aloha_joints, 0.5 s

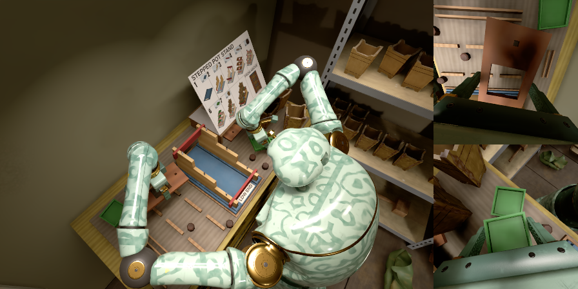R joints 141 39 -120 128 156 -116 62, 373 -235 892, -27 -38 -89, -81 58 0, 85. L joints 120 44 -82 96 150 -133 3, 551 231 971, 0 0 -100, 98 -19 0, 99. Torso joints 165. Base. Camera 148 371 1739, 37 -44 -82, -79 -61 -3
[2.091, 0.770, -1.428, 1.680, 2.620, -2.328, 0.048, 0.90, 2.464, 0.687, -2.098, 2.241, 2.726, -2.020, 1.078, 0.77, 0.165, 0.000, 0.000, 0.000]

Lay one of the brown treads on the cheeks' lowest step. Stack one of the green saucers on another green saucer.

[2.292, 0.645, -1.509, 1.848, 2.779, -2.223, 0.350, 0.81, 2.569, 0.966, -2.277, 2.410, 2.757, -2.009, 1.316, 0.68, 0.166, 0.000, 0.000, 0.000]
